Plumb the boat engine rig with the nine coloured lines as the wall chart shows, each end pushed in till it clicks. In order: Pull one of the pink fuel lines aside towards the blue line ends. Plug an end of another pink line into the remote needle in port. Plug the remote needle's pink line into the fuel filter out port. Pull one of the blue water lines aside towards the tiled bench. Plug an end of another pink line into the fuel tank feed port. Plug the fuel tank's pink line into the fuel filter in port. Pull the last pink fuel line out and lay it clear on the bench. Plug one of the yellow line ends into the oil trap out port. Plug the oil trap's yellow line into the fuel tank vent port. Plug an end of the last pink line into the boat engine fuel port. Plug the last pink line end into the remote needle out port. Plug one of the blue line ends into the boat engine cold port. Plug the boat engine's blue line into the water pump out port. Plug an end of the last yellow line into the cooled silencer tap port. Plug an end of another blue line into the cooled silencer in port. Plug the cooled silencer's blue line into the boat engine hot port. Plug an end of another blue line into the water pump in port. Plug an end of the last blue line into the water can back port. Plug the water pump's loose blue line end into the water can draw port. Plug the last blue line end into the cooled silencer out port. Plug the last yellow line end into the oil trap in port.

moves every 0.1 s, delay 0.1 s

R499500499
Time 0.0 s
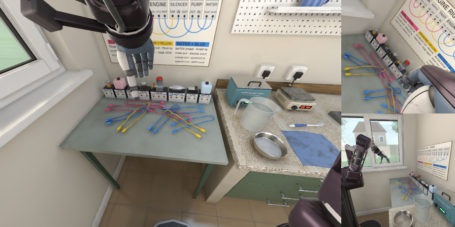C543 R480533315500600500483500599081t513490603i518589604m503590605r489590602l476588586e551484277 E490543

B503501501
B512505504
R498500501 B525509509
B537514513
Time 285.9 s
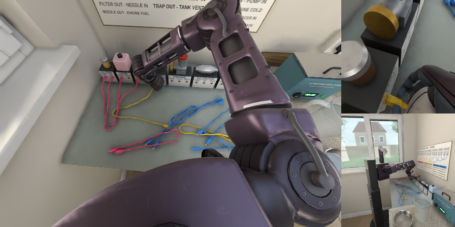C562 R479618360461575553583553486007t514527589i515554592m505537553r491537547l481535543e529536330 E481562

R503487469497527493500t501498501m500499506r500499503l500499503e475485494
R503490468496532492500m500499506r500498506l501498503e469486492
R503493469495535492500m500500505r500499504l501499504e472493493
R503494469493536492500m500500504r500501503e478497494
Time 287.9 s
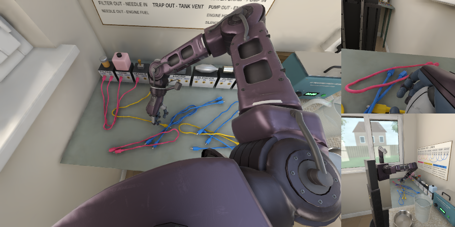C562 R491618307531592474436500423008t514525590i515554592m505536562r492534556l482533550e543542331 E481562

R500500499
R497505499502501503500t500499500i500501499
R490514500506503508500
R487520500508503509500
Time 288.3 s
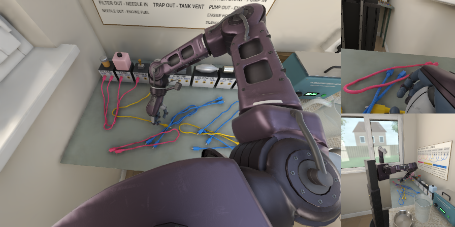C562 R490620307529593476436500423009t514524590i515555592m505536562r492534556l482533550e544543331 E481562

R491519500506502506500
R498515498503501503500
R504510497
R509505495
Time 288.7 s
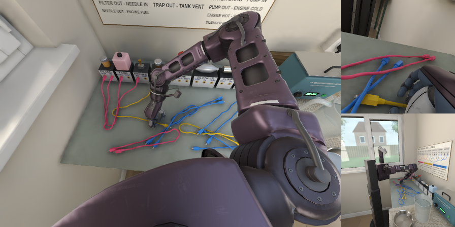C562 R487627307521596482434500425009t514524590i515555591m505536562r492534556l482533550e544546331 E481562

R511502494
R511500494
R512500494e515505498
R509501495
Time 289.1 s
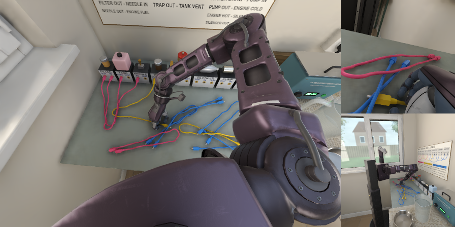C562 R491628305521596482434500425009t514524590i515555591m505536562r492534556l482533550e549547330 E481562

hold
hold
R499499499
hold
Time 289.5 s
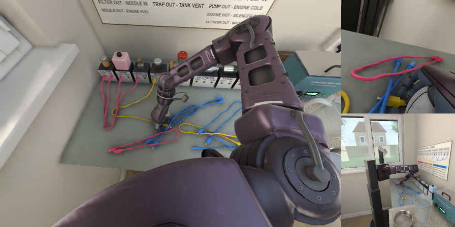C562 R493628305521596482434500425009t514524590i515555591m505536562r492534556l482533550e550547330 E481562

Rt500505500i500496500
hold
R500499499i500496500
Rt500500501i500496500
